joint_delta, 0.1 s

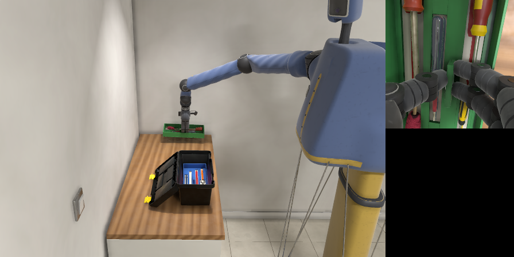R joints 76 54 -102 55 -64 -7 -6, 824 -783 93, 4 -22 -97, -14 96 -22, 2, tips 0 -13 176, 15 12 178, -15 12 178. Torso joints 911. Base. Camera 475 1442 1061, 12 -91 -39, -99 -14 1

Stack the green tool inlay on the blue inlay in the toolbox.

R507499493502495498503498t500524487i500481490m500482491 B500500500
